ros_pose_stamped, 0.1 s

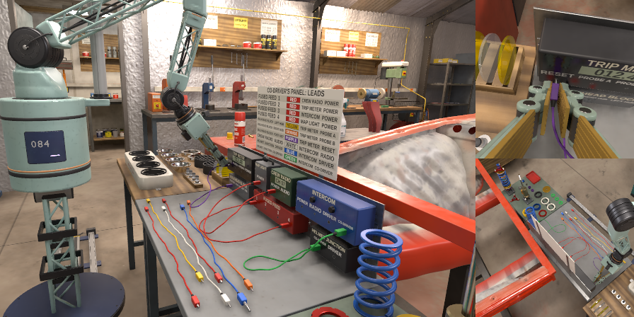R 218 659 147, 1 62 -79, 100 -1 0, 11. Camera 1513 123 483, -88 42 -23, 42 91 1
pose: {position: {x: 0.2179, y: 0.6591, z: 0.1471}, orientation: {x: -0.673, y: -0.664, z: -0.231, w: 0.229}}
gripper: {position: 0.0108}

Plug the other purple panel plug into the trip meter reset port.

pose: {position: {x: 0.2183, y: 0.6711, z: 0.1481}, orientation: {x: -0.673, y: -0.664, z: -0.232, w: 0.229}}
gripper: {position: 0.0000}
